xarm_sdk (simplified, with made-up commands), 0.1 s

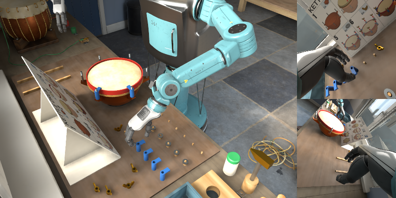R 498 -330 212, 0 0 -100, 62 79 0, 60, tips 15 9 124, 21 84 125, 4 84 125. L 649 352 75, 1 0 -100, -99 17 -1, 44, tips 15 -17 125, 24 -76 126, 6 -76 126. Base. Camera 1046 800 790, -52 -53 -67, -71 71 -1
right.set_servo_cartesian([498.4, -329.8, 211.7, -179.9, 0.0, 141.7])
right.set_gripper_position(529)
right.move_thumb(15.3, 9.3, 124.0)
right.move_index(21.5, 83.8, 125.0)
right.move_middle(4.2, 84.4, 125.3)
left.set_servo_cartesian([649.3, 352.3, 75.2, -179.6, 0.0, -99.7])
left.set_gripper_position(387)
left.move_thumb(14.8, -17.3, 124.7)
left.move_index(24.3, -75.9, 125.5)
left.move_middle(6.2, -76.0, 125.7)
base.move(0.0, 0.0, 0.0)

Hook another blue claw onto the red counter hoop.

right.set_servo_cartesian([498.6, -329.8, 211.6, -179.9, -0.1, 141.7])
right.set_gripper_position(530)
right.move_thumb(15.4, 9.0, 124.0)
right.move_index(21.3, 83.0, 125.4)
right.move_middle(4.2, 84.6, 125.4)
left.set_servo_cartesian([648.4, 353.1, 59.9, -179.6, 0.0, -99.3])
left.set_gripper_position(386)
left.move_thumb(14.9, -17.0, 124.7)
left.move_index(24.2, -75.9, 125.5)
left.move_middle(6.2, -76.6, 125.6)
base.move(0.0, -0.1, 0.0)
